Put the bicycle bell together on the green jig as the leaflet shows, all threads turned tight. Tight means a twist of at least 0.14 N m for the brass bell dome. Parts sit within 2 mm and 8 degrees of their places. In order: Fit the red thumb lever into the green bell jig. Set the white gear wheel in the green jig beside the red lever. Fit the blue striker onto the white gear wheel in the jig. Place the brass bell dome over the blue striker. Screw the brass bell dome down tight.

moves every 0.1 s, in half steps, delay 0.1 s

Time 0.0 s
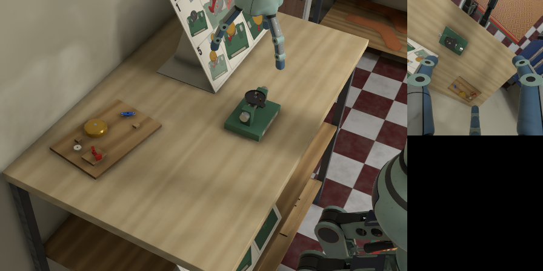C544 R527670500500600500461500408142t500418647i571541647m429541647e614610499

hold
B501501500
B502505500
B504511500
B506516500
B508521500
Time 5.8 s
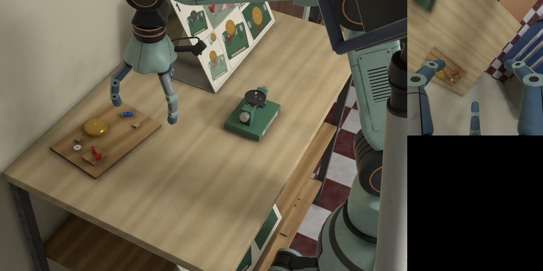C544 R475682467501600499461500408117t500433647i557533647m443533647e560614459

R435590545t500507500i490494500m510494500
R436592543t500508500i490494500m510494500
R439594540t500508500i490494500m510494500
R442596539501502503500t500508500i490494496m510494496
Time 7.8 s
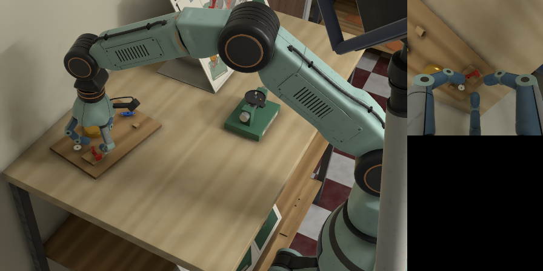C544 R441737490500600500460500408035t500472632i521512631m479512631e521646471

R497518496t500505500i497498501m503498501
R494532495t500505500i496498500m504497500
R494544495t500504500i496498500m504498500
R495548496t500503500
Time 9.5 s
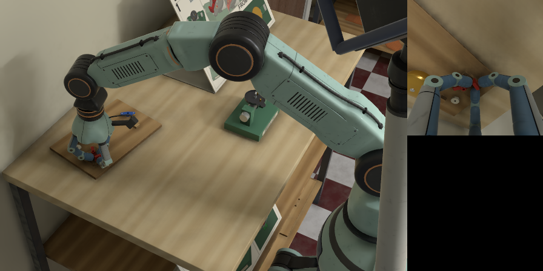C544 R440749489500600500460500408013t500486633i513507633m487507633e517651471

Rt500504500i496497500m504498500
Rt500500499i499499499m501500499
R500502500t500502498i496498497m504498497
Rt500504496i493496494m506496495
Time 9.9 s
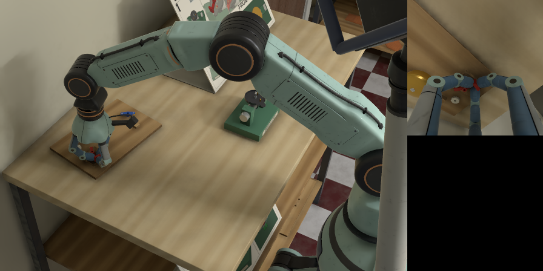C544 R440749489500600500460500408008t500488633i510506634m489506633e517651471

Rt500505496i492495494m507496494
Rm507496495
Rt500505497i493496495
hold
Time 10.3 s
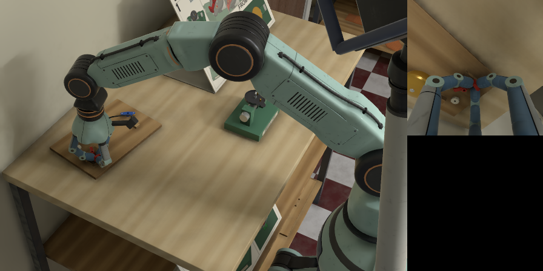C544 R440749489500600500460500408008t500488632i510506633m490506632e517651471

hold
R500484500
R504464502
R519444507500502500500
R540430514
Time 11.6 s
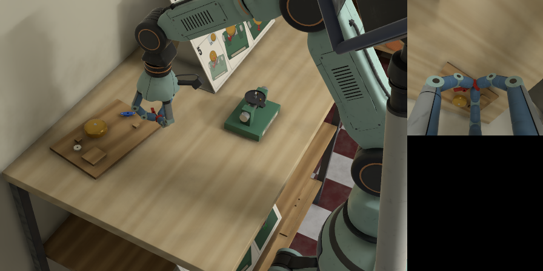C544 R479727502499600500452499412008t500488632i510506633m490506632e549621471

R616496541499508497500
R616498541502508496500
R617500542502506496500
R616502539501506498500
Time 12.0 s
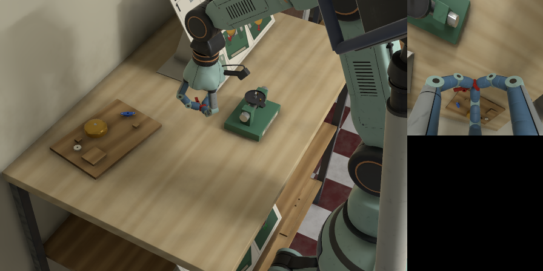C544 R505725511499600500446499416008t500488632i510506633m489506632e563614468

R612506539501508498500
R605506536
R587506532499504497500
R570506524
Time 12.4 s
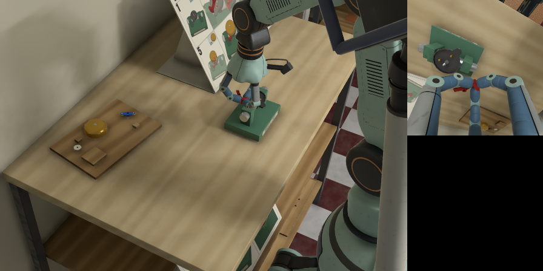C544 R529726519499600500443499418008t500488632i510506633m489506632e572611464

R551504519
R530502512
R514500507
R504500502
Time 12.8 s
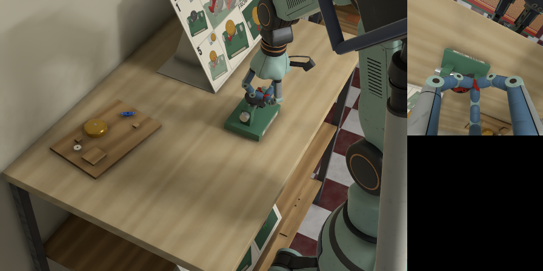C544 R540727523499600499442499419008t500488632i510506633m489506632e574611463

R500500500501500498500
hold
Rm506494495
hold
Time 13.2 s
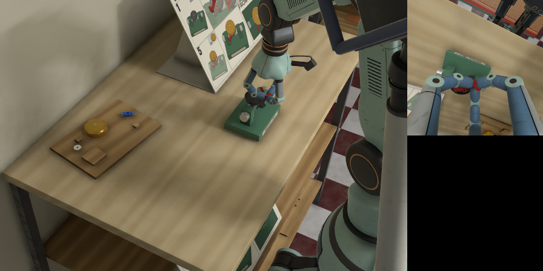C544 R541727524500600500442500419008t500488632i510506633m489506632e574611463

hold
R497512501500502500500
R496522500500504500500
R496520500
R498516499
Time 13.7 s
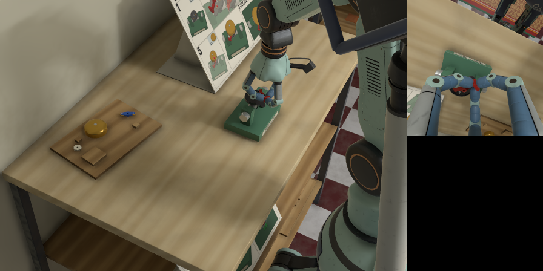C544 R541729524500600500441500419008t500488632i510506633m489506633e573611465

hold
R502502501
hold
hold
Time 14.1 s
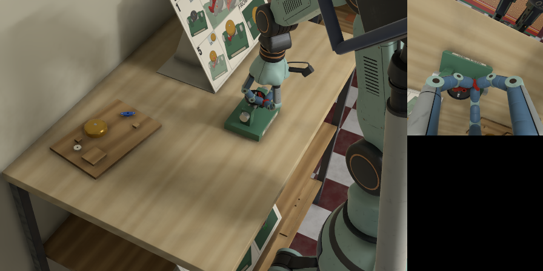C544 R541731524500600500440500420008t500488632i510506633m489506633e572612466

hold
R498502499
R498504499500498500500
R498506499
R500508500
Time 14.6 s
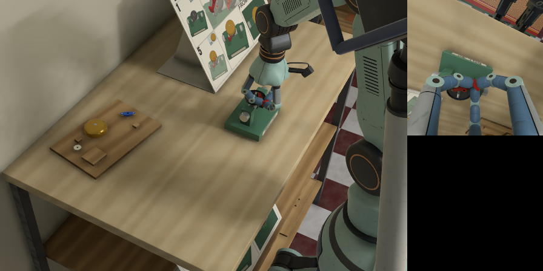C544 R541732524500600500441500419008t500488632i510506633m489506633e572612466

R500510500
R500512500
hold
hold
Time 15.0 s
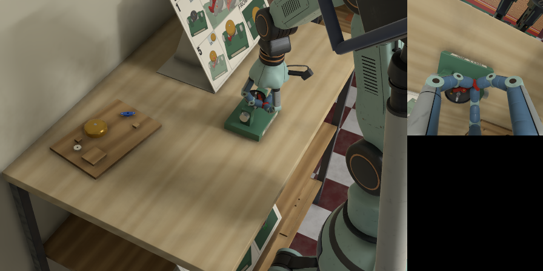C544 R541734524500600500441500419008t500488633i509505632m489505633e571612467

hold
Rt500503498i497499498m503497497
Rt500500499i499500500m501500500
Rt500498500i502501500m498501500
Rt500495500i504502500m496502500
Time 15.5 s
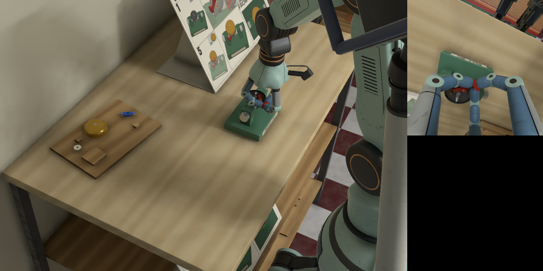C544 R541734524500600500441500419009t500487632i510506633m489505633e571612467

hold
Ri503502500
Ri502501500m499501500
hold
Rm500501500
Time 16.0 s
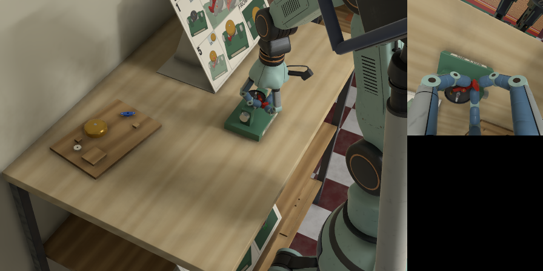C544 R541734524500600500441500419018t500483632i514508633m485508633e571612468

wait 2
R500484500t500496500i504503500m496503500
R494468499
R472462494i504502500
R444462487500502500500
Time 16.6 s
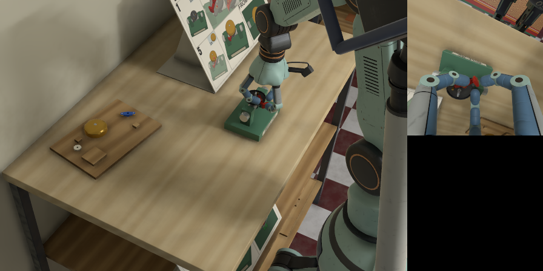C544 R540730524500600500441500419024t500480633i517510633m483510633e572611465

R414472482500506500500
R394484477500510500500
R384494474499510502500
R384502474499510502500
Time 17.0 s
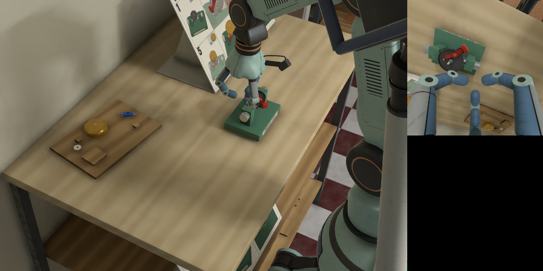C544 R523724520501600500437501422027t500478633i519511633m481511633e570612466

R386506475499512502500
R382510473499512502500
R384514474499512502500
R384518474498514504500
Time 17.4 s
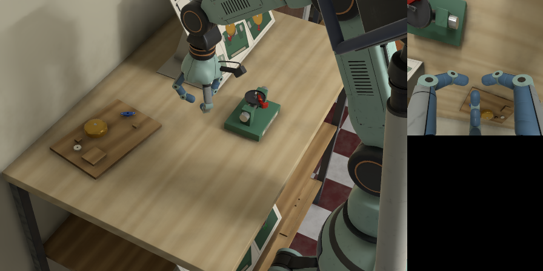C544 R497725514501600500431501427027t500478633i519511633m481511633e558617471

R384520474498514504500
R386522475501512503500
R388526476501512503500
R389528477499512502500
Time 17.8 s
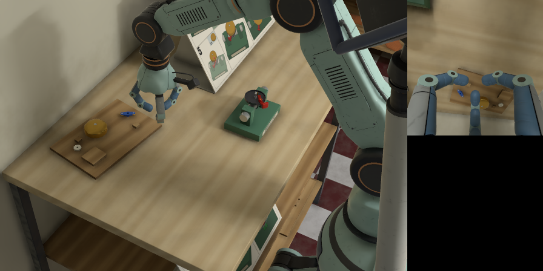C544 R472729508501600500424501435027t500478633i519511633m481511633e542627475

R388530476499512502500
R388534476501512503500
R394534477501510503500
R404530479498508504500
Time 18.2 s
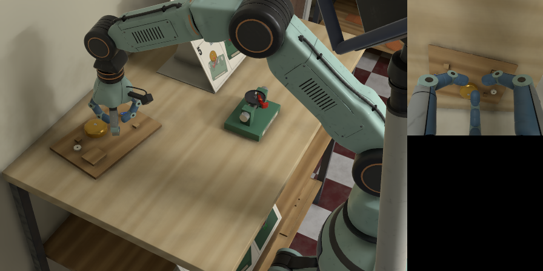C544 R447735503501600500419501442027t500478633i519511633m481511633e524643476

R417526483
R435522487501502503500
R455516492
R472510494
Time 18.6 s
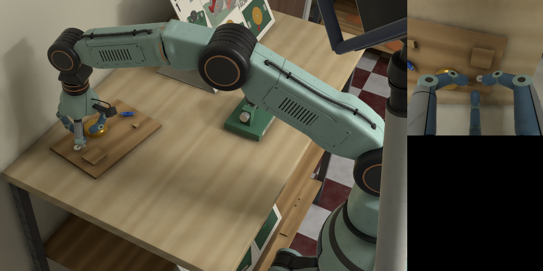C544 R429741499501600500416501445027t500478633i519511633m481511633e512663476

R487504499
R496502500
hold
hold
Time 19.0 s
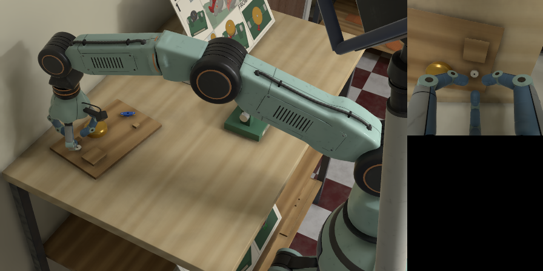C544 R426742498500600500416500445027t500478633i519511633m481511633e509669475

hold
R501512503500508500500
R501526503500516500500
R499532502500514500500
R500532500500510500500
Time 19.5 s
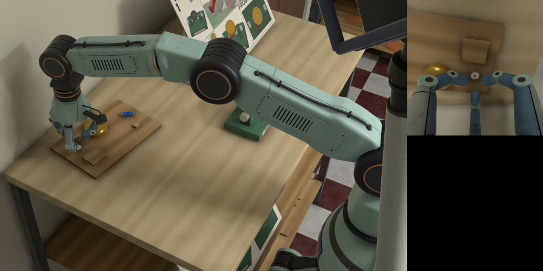C544 R426745498500600500413500450027t500478633i519511633m481511633e509669476

R500526500
R500518500
hold
R500502500
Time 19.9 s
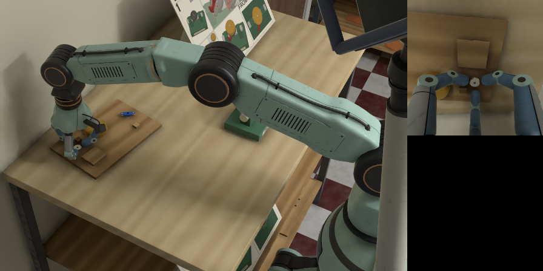C544 R426750498500600500411500454027t500478633i519511633m481511633e508671476

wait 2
Rt500506500i496498500m504497500
hold
Ri496498500m504497500
Rt500504500i496497500m505498500
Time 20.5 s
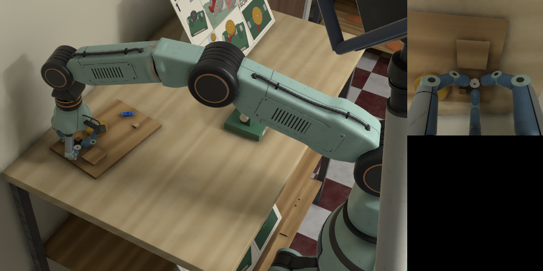C544 R426751498500600500411500454021t500483633i516509633m484509633e508671476

Rt500503500i496497500m505498500
Rt500504500i496498500m505498500
Rt500500499i499500499m501499499
Rt500501498i496498497m503498497
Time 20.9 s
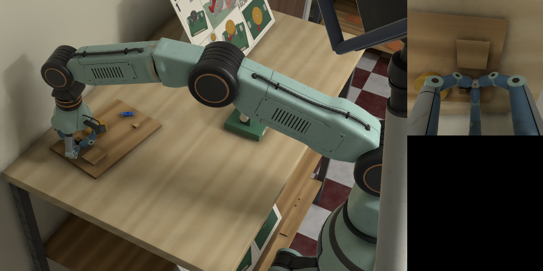C544 R426751498500600500411500454013t500486633i513507633m488507633e508671476

Rt500502498i495497496m504497496
hold
Rt500503499i496498498
Rm504498498
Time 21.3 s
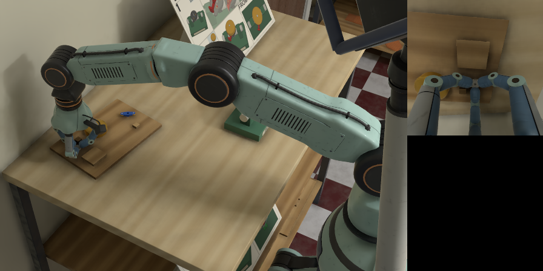C544 R426751498500600500411500454012t500486632i512507632m488507632e508671476

hold
hold
R500486500
R504468502
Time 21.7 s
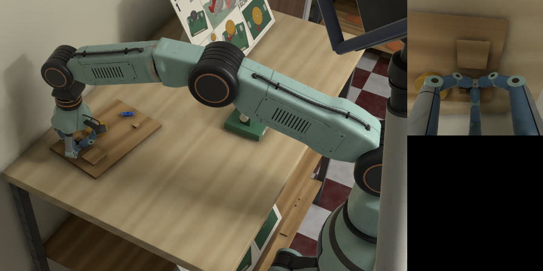C544 R426750498500600500411500454012t500486632i512507632m488507632e508671476

R517446506
R538434513498496499500
R567432522500488500500
R592442530500482500500
